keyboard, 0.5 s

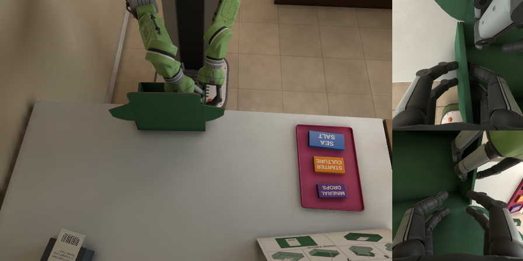R -25 967 539, 32 93 -18, 95 -32 0, 34, tips 19 -25 147, 18 25 147, -18 25 147, -18 -26 147. L 27 1030 585, -15 79 -60, -99 -10 12, 5, tips 18 16 146, 18 -5 141, -18 -5 140, -18 17 146. Base. Camera 1932, -1 90 43, 100 1 0

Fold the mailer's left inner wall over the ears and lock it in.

R> d5 f1 j1 L> x5 middle 0 -1 1
